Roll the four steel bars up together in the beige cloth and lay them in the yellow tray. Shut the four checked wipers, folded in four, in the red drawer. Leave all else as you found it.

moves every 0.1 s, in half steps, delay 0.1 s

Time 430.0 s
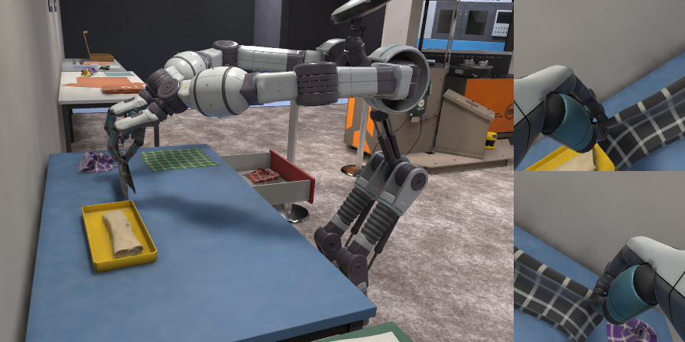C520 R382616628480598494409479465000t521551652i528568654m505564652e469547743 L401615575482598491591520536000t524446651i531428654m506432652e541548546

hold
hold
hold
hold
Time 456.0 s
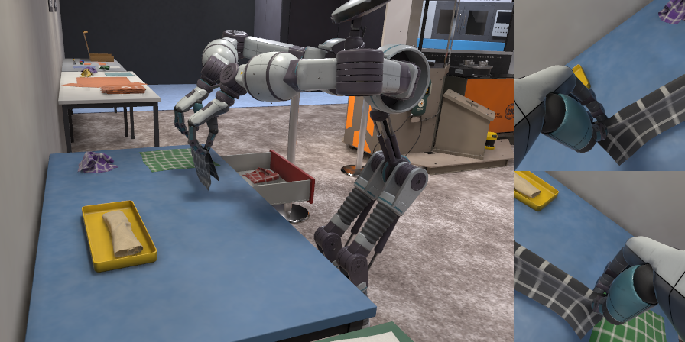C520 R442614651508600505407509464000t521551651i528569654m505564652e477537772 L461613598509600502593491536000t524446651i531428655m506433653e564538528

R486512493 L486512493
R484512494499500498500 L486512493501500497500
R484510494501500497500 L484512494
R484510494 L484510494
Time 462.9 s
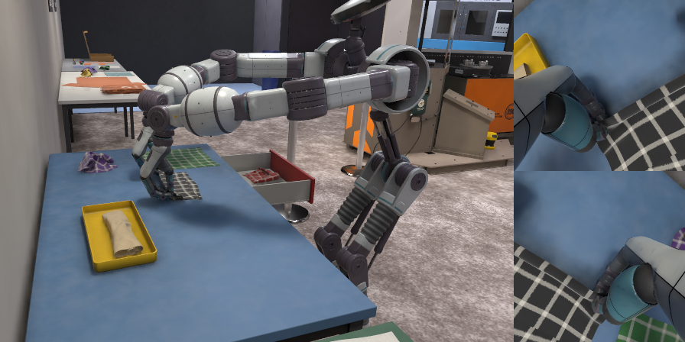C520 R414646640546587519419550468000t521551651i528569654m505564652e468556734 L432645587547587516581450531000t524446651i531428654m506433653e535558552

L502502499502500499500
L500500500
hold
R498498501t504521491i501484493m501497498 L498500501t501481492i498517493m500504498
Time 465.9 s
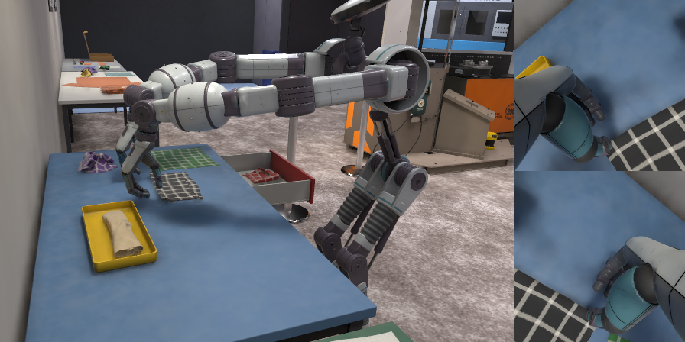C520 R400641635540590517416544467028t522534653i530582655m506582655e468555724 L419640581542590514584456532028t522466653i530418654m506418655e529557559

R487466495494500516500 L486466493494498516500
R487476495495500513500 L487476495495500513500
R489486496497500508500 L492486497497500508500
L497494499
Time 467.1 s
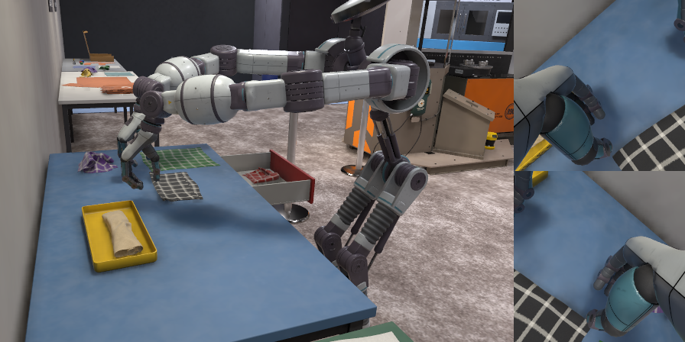C520 R402634635524596516419529449044t522526653i530591655m506591655e468551736 L417633581529596504594471517044t521474653i530409654m506409655e535554552

R531496510494468507500t500490500i500509500m500510500 L511496508500532509500t500510500i500491500m500491500
R530496508494468505500t500494500m500506500e505498544 L510498506502530510500i500494500e521502474
R528496509494468505500e504498542 L511496508502530510500t500503500
R528494509494470507500e506502541 L512494507500532509500
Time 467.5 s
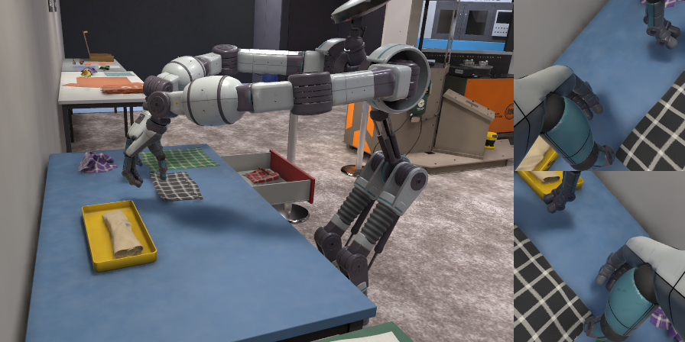C520 R407633637516597517430523432059t521518653i530598655m506598655e469551746 L419632583523597499597477497059t521482653i530402654m505402655e539554547

R531496510494470507500e506508541 L515494508500532509500
R529494510494468505500e507504539 L512492507502532508500
R532502507495468503500 L511502510503532505500
R531498501495468503500 L507500514503532507500
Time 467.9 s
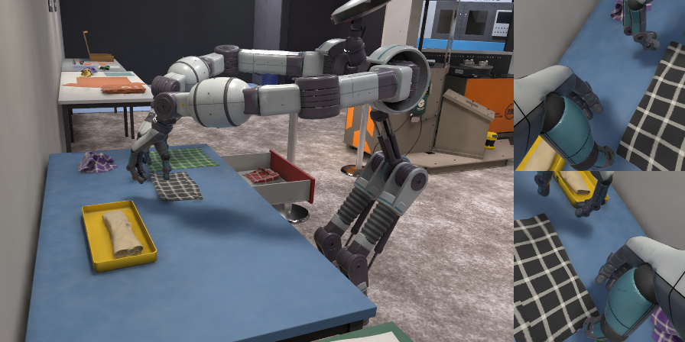C520 R415632639506599515450516415059t521518653i530598655m506598655e470552754 L422631585515599493594484470060t521482653i530402654m505402655e543556543

R535506499494468501500 L510506515505530506500
R535506499494468501500 L510506517504530505500
R535504499494468501500 L511504519504532505500
R535504499494468501500 L510502517504532505500e504516498
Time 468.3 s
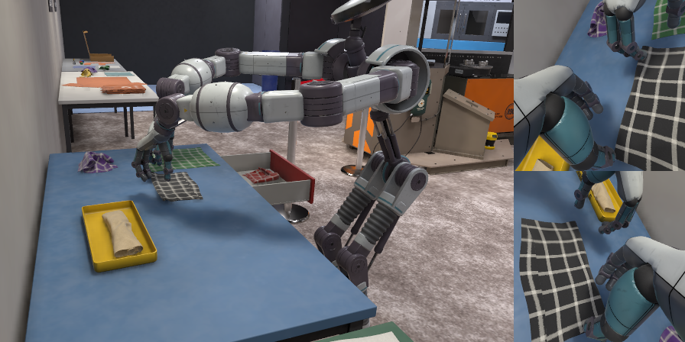C520 R422634639501599511472511405059t521518653i530598655m506598655e472556759 L423632589509599493585489448060t521482653i530402654m505402655e545561542

R535504499494468501500 L510506517504532505500e502516499
R535504499494468501500e505514515 L509504518504532505500e501520502
R535508499494468501500e504516514 L510506515504532505500e502524504
R534504497494468501500e505516511 L508504516504532505500e500522504
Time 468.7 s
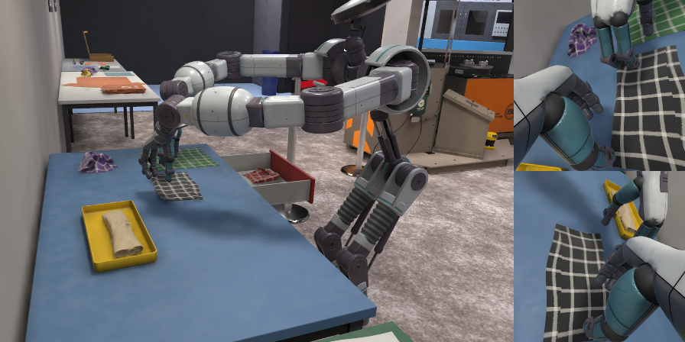C520 R430634638497600506496506400059t521518653i530598655m506598655e473559763 L425633593503600494570494429060t521482653i530402654m505402655e546565542

R533506495494470501500 L509506518504530505500e494522507
R530510493496472500500 L506510522504528503500e492520511
R525512482497476499500 L498512528504524503500
R519520469497482499500 L491520533503518501500
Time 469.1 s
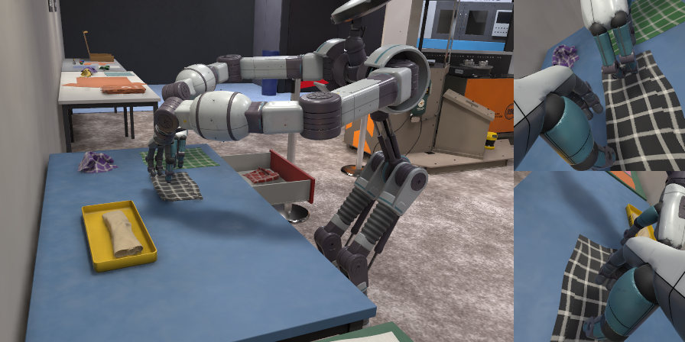C520 R435636636496600503514503401059t521518653i530598655m506598655e473564762 L426635597500600496556497417060t521482653i530402654m505402655e544570544

R514522465497484499500 L489522534502516499500
R512522465497484499500 L490524536502516499500
R517522465497484499500 L490522536503516501500
R515522466498484501500e494514463 L489520536503516501500
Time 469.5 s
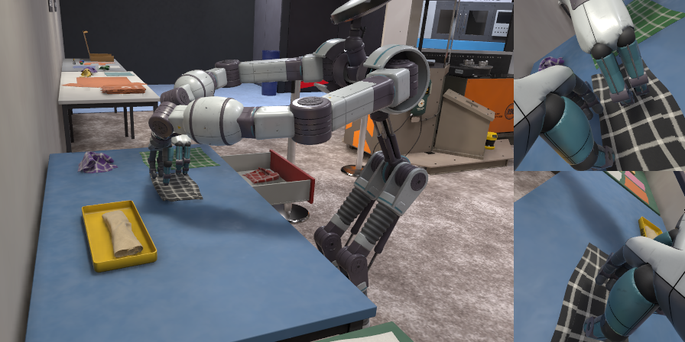C520 R439641628497600500526501404059t521518653i530598655m506598655e472569755 L423640605499600498546499411060t521482653i530402654m505402655e539574550

R514520465498484501500 L490520536503516501500
R513520467499486498500 L491520533501514502500
R510516480499490498500 L493516519500508500500
L497504508500504500500
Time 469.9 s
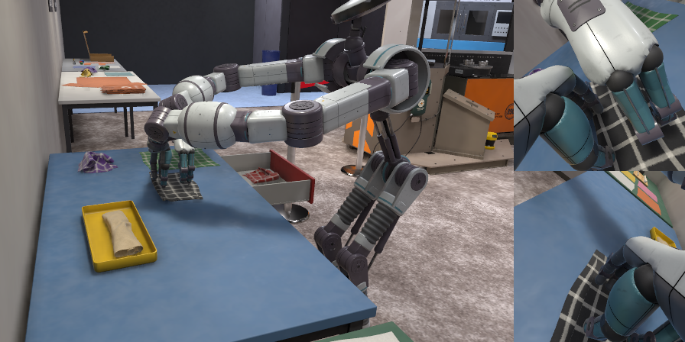C520 R442645622497600499536500407059t521518653i530598655m506598655e471572748 L421644611498600499537500407060t521482653i530402654m505402655e534578557

hold
hold
hold
hold
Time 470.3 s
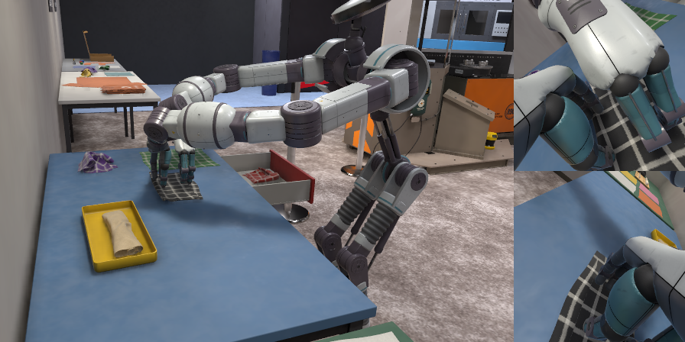C520 R442645622497600499536500407059t521518653i530598655m506598655e471572748 L421644612498600499536500407060t521482653i530402654m505402655e534578557

L497502499
hold
L500500500
L500500500
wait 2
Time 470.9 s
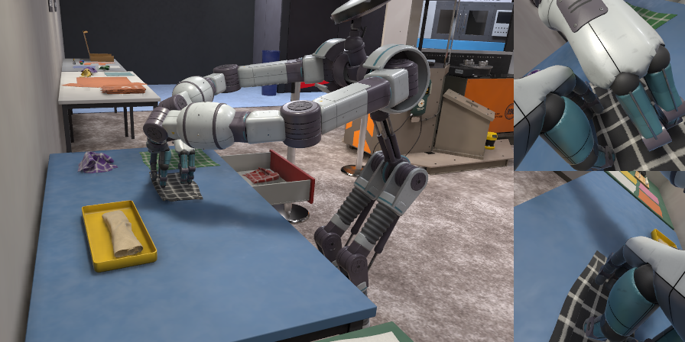C520 R442645622497600499536500407059t521518653i530598655m506598655e471572748 L421644611498600499536500407060t521482653i530402654m505402655e534578557

R500506500 L499506503
R497510499 L497510504
R497512499 L498512505
R497510499 L495510504
R499512498 L497510504e499498503
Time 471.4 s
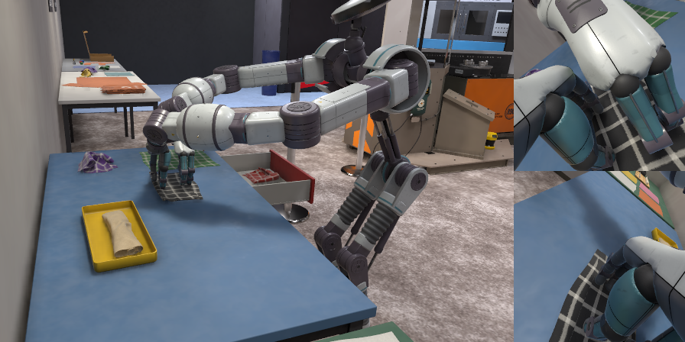C520 R441647622497600499536500407059t521518653i530598655m506598655e471574748 L420646612498600499536500407060t521482653i530402654m505402655e534579558

R500512500 L500510500
R500512500 L501508497
R500510500 L500510500
L500506500
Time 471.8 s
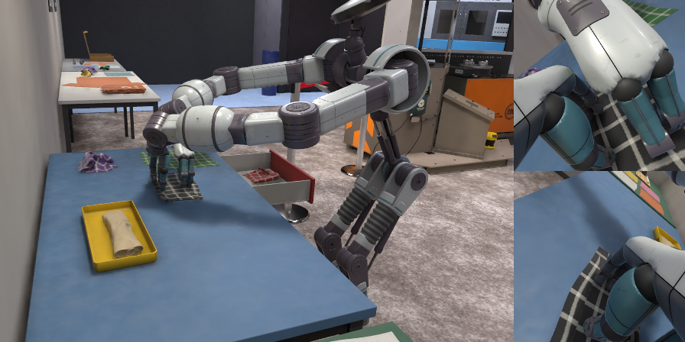C520 R441649622497600499536500407059t521518653i530598655m506598655e471575747 L420648612498600499536500407060t521482653i530402654m505402655e533579558

hold
hold
hold
R498502501 L500502500
hold
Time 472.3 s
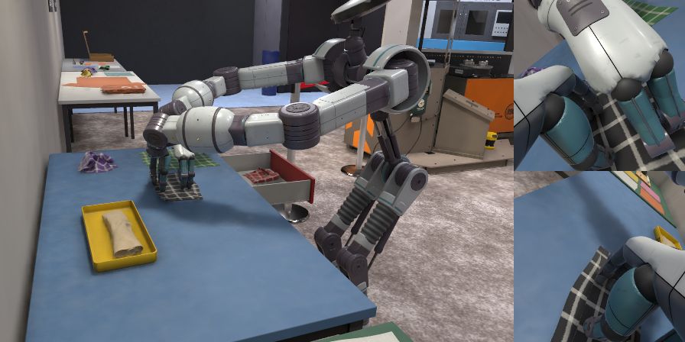C520 R441650622497600499536500407059t521518653i530598655m506598655e471575747 L420649612498600499536500407060t521482653i530402654m505402655e533579558

R500502500501500497500
L500502500
R500502500500500500500
Rt500499500
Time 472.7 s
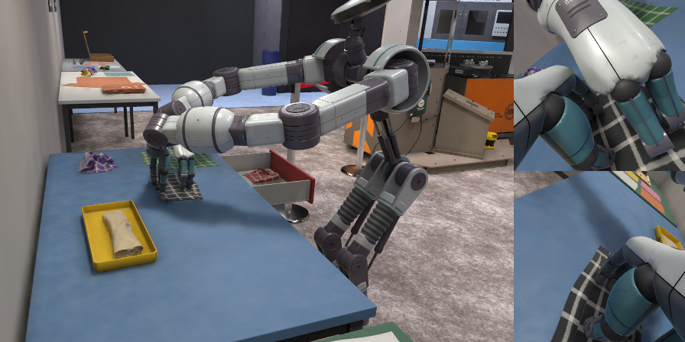C520 R441650622498600499536500407059t521518653i530598655m506598655e471575747 L420649612498600499536500407060t521482653i530402654m505402655e533580558

hold
R500502500 L500504500
R500504500 L500506500i501500501m501499500
hold
L500506500500500500500
hold
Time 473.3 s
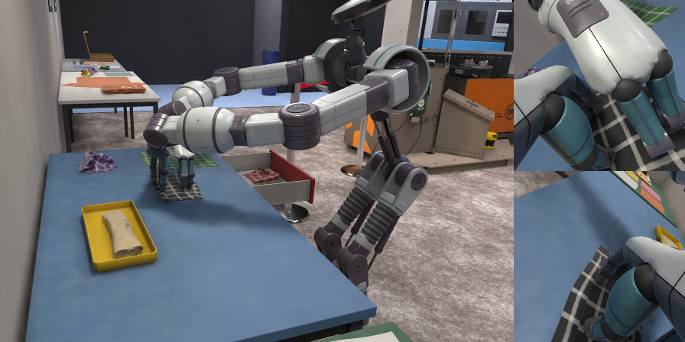C520 R441650622497600499536500407059t521518653i530598655m506598655e471575747 L420649612498600500536501407060t521482653i530402655m506401655e534580558

Lm499500500
hold
Rt501499501
R499506498 L500508500
Li500499500
Li500499499
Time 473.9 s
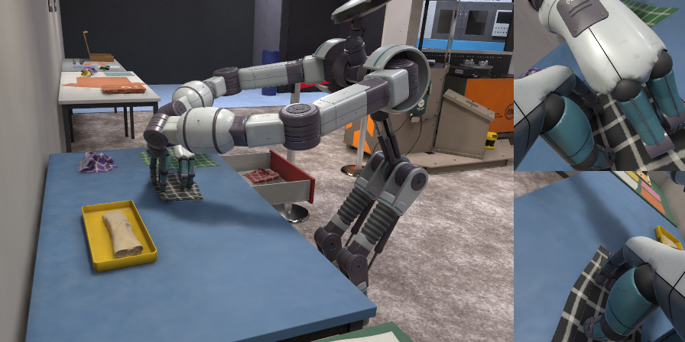C520 R441650621497600499536500407060t521517654i530598655m506598655e471575747 L420649612498600500536501407060t521483653i530402655m505401655e534580558

hold
L498508501
Rt500501500i500498500m500498500 Lt501498500i500502500m500502500
Rt500505500i500495500m500494500 Lt500494500i500505501m500506500
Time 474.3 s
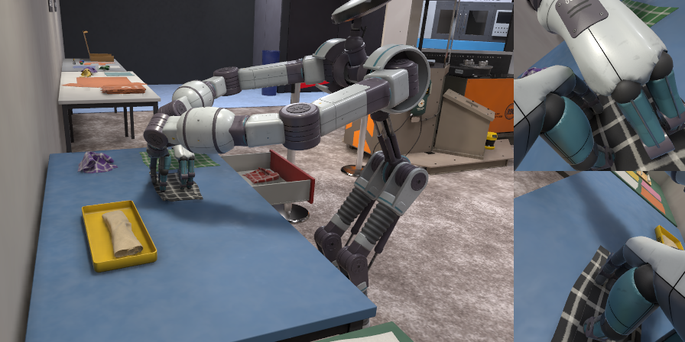C520 R441650621497600499536500407060t521518654i530598655m506598655e471575746 L420649613498600499536500407060t521483653i530402654m505402655e533580559

Rt500508500i500491500m500491500 Lt500491500i500508501m500509500
R498506501t500512500i500489500m500490500 Lt500489500i500511500m500510500
Rt501512500i500489500m500489500 Lt500489500i500513500m500511500
Rt501511500i500495500m500495500 Lt500491500i500507500m500505500
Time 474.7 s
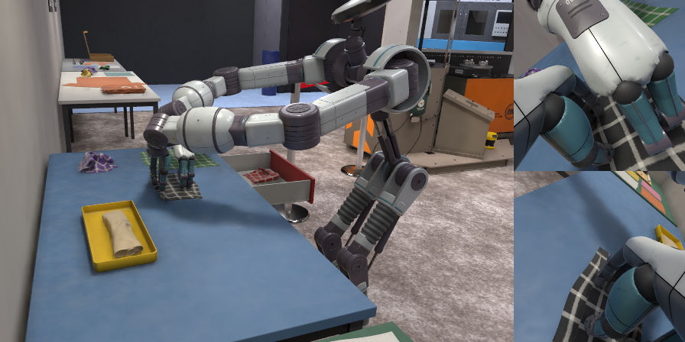C520 R441650622497600499536501407039t521526654i530586655m506586655e471575747 L420649613498600500536501407039t521472653i530412655m505414655e533580559

Rt501505499i500496500m500496500 Lt500497500i500506500m500504500
Lt500501500i500502500m500501500
Rt501511497i500491498m500495499 Lt501490498i500510498m500505499
Rt502520495i500486496m500493497 Lt502480495i500515496m501508498
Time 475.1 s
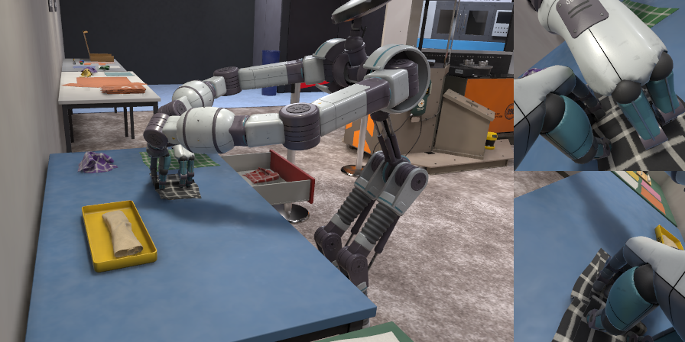C520 R441650622497600499536500407028t521533653i530581655m506582655e471575747 L420649613498600500536501407029t521467653i530417655m506418654e533580559

Rt502519495i500487496m500493497 Lt502480494i500514496m501508497
Rt501509498i500494499m500496499 Lt501491498i500506499m500505499
R500502500t500498501i500501501m500500501 Lt499502501i500499501m500501501
Rt499495502i500503501 Lt499506502i500497501
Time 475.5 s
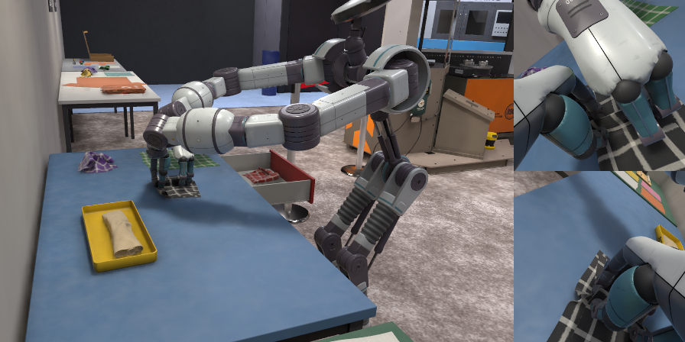C520 R441650622498600499536500407005t523547650i530571652m506576653e471576747 L420649613498600500536500407005t523453650i530429652m506426652e533580559

Rt499494502i500503501m500500501 Lt499505502i500498501
Rt499495502i500502501 Lt499505501i500498501
Rt500495502i500502501m500500501 Lt500504501i500498501m500499501
Lt500504501i500498501
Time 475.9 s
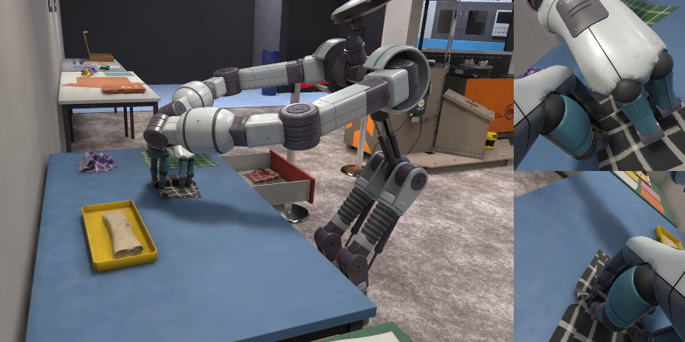C520 R441650622498600499536500407012t522542652i530574653m506576654e471576747 L420649613498600500536500407011t522458651i530427653m506425653e533580559

Rt500496501i500501501 Lt500504501
Li500498501
Lt500503501i500498501
hold
Rt500497501
Li500498501
Lt500502501
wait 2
Rt501500500i500499500m500499500 Lt500499500i500501500m500501500
R498508501t501509498i500493498m500496499 L499508498t501490497i500506498m500504499
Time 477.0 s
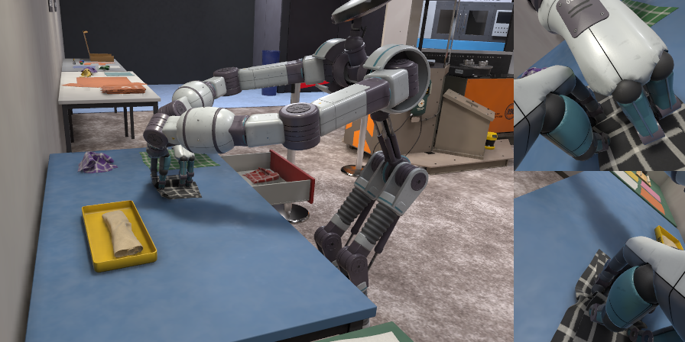C520 R441650622497600499536500407013t521540652i530574654m506575654e471576747 L420649613498600499536500407013t522460653i530427654m506425654e533580559

Rt502520494i499487496m501492498 Lt502479493i500513495m500508497
Rt503527490i499483493m501490496 Lt503472489i499517493m500510496
Rt503522491i499486494m500492497 Lt502478492
Ri500485494m500494498
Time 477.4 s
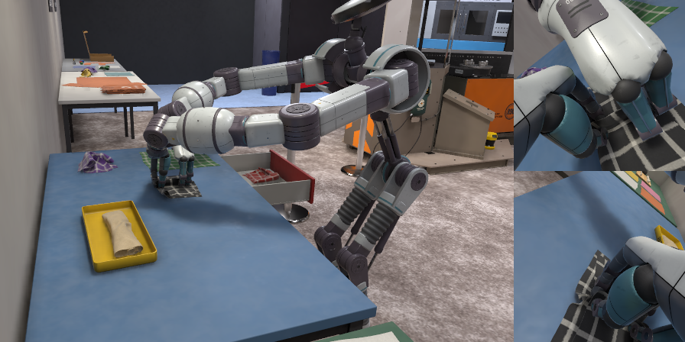C520 R441650622497600499536500407000t521549650i529568653m506569652e471576747 L420649613498600500536500407000t522451650i529431653m506430652e533580558

Rt503521491 Lt502479492i500515495
Rt503522491i500484494m500494498 Lt502479491i500516494m500508498
Rm500493497 Lt502478491i500517494
Ri499483493 Li500517493m501509497
Rt504523491m501493497 Lt503477490i500518493
Lt503476490m501509497
Rm501493497
Rt504524490i500482493m500492497
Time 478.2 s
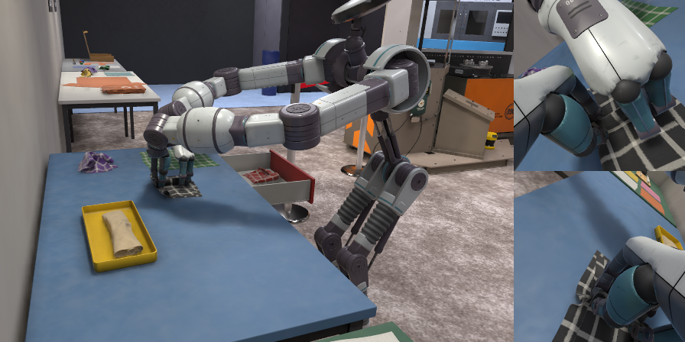C520 R441650622498600499536500407000t521549651i529568653m506568653e472576747 L420649613498600500536501407000t522451651i528432654m506432653e533580558

Lt503475490i501518492
hold
Rt504525490i500481492m501492497 L499506498
R498498501e498490501 L499500498i499519492m500509496
R498490501i501481492 L498492496t502475489
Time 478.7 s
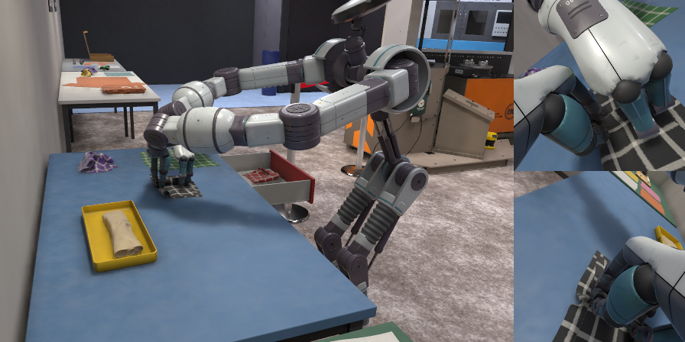C520 R441650622498600499537500407000t520549651i527567654m506567653e471575747 L420649613498600500536500407000t523451651i530431654m506432653e534580558

R499484498t505526489m501491496 L499486498
R500482500 L500482500t502474489
R501480502i500481492 L500480500
R501480502 L500480500i499520492
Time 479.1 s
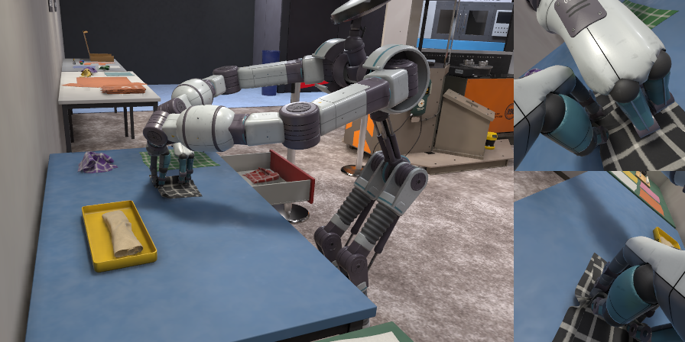C520 R441647622498600499536500407000t521549651i530567654m507567654e471573747 L420646612498600499536500407000t523451651i530431654m505434653e534578557

R500482500 L498482501m501508496
R500482500t504527489 L497482499
R500482500i497482492 L500482500
R503480501 L500482500e498484496
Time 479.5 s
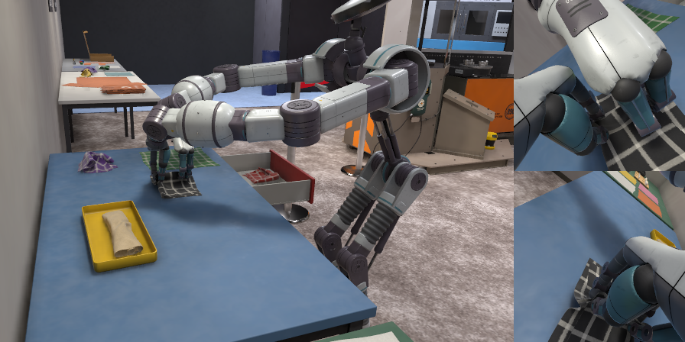C520 R441643622498600499536500407000t521549652i532566654m507567654e471571748 L420641612498600500536500407000t523451652i530432654m505434653e534576557

R503480501m500490496 L500482500i499520491
R500480500499500503500e497480504 L499482498
R500482500i500480491e499484503 L499484498
R502482499e499490503 L499484498
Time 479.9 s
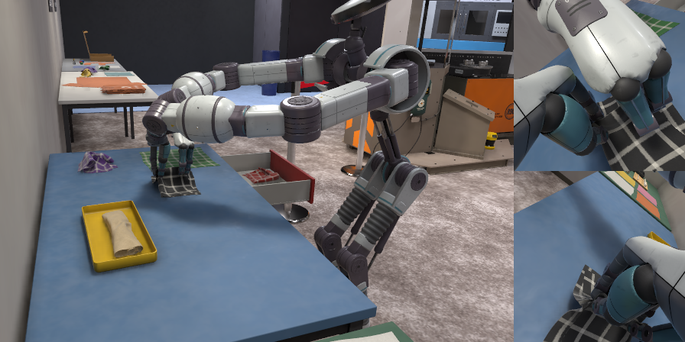C520 R441638622496600498537500407000t519550652i528566654m506566654e471568749 L420637613498600500536500407000t522451652i527431654m505434653e534573556

L499490498
Rt507528488
R500500500
hold
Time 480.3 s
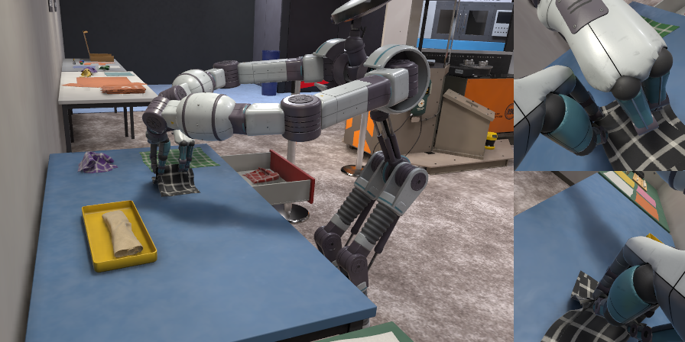C520 R441636622496600498537500407000t518549652i525566654m506567654e470568749 L420636612498600500536500407000t522451652i527431654m505434653e534573556

R501500502
L500498500
R503488501 L500488500
R503472501 L499472498
R503462501 L502462499
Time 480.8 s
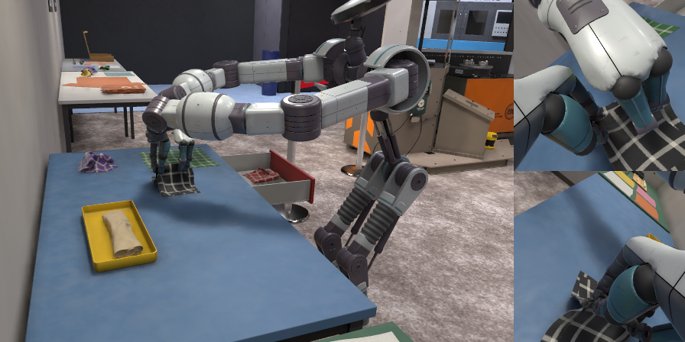C520 R441633622496600498537500407000t518549652i526566654m506567654e470567749 L420633612498600500536500407000t522451652i527431654m505434653e534572556

R504464500 L502462499
R504464500 L502464499
R503464501e499476503 L502464499e498476496
R501464502 L502464499
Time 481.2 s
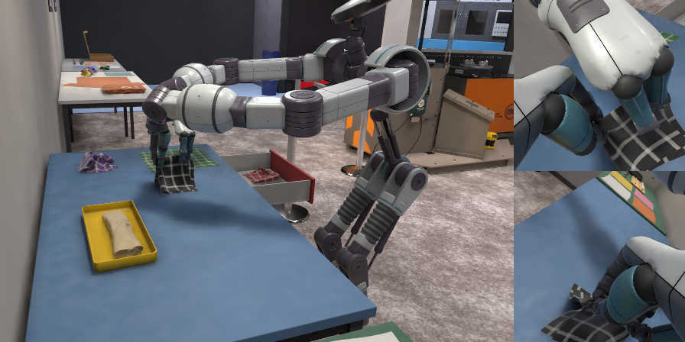C520 R442627622496600498537500407000t518549652i526566654m506567654e470563750 L421626613498600500536500407000t522451652i527431654m505434653e534568554

R503462501 L502462499
R511466504 L510466502
R519466507 L518466505
R529470510 L528468509
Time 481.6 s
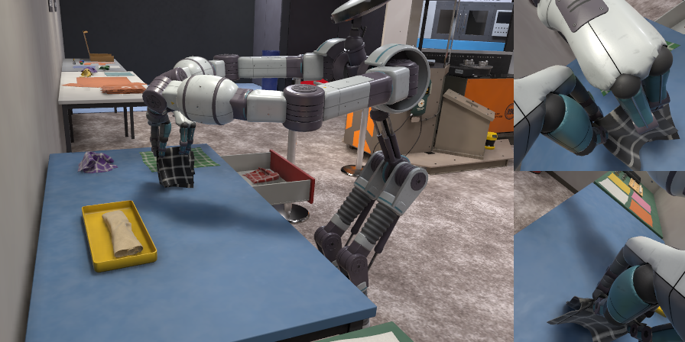C520 R443619622496600498537500407000t518549652i526566654m506567654e470559752 L422618613498600500536500407000t522451652i527431654m505434653e535564552

R539470512e503478521 L536468511
R542472513e504476522 L539470512
R542472513 L541472512e520476473
R550484516 L549482514499500498500e526482470
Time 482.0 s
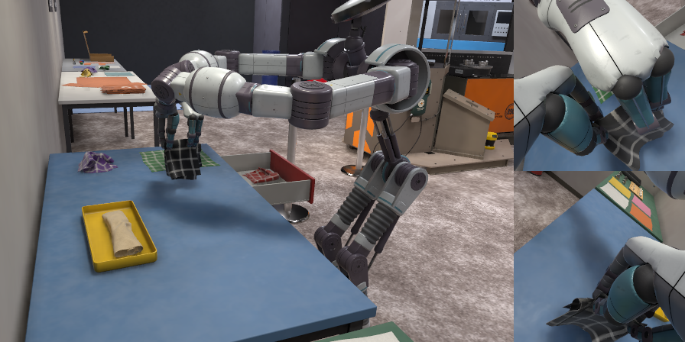C520 R451612625496600498536500407000t518549652i526566654m506567654e471555757 L430612616498600499536500407000t522451652i527431654m505434653e540560546

R560492520 L557492517497500499500e533490467
R564496523498500501500 L563496521498500501500e537494465
R568498523 L568498521498500501500e536494468
R568498523 L568498521e535494470
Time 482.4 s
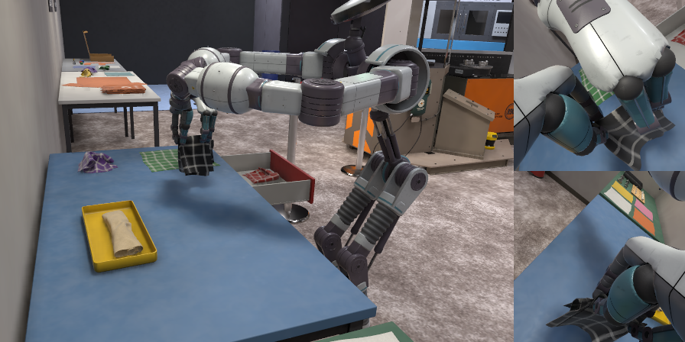C520 R465611630495600498536500407000t518549652i526566654m506567654e473553765 L444610620497600497536498407000t522451652i527431654m505434653e548558539

R566498522498500501500 L566498522498500501500e535492470
R566504522 L565502520e532494474
R566500522 L565498520498500501500e529494477
R566496522498500501500 L566496522e531490476
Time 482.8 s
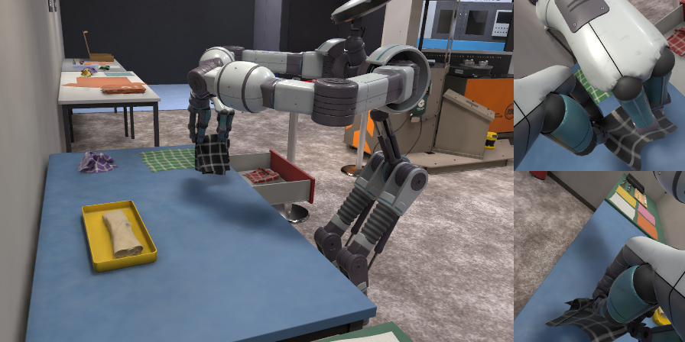C520 R477610634494600497536499407000t518549652i526566654m506567654e476552772 L457610625496600496537498407000t522451652i527431654m505434653e555557534

R566500522 L565500520497502499500
R545500516 L544498514
R519500507
hold
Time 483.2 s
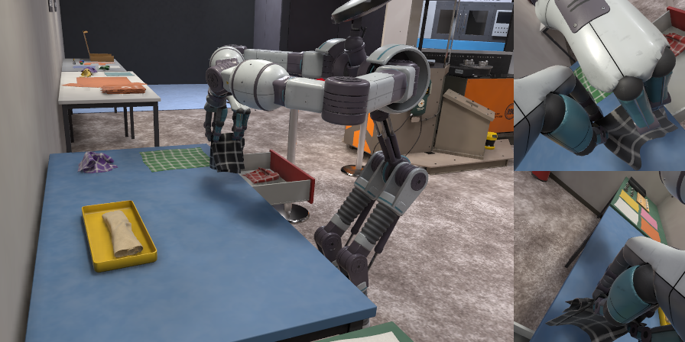C520 R489610638493600496536498407000t518549652i526566654m506567654e478552776 L468609629496600494536496407000t522451652i527431654m505434653e559555531

hold
hold
hold
R502498499 L502500499
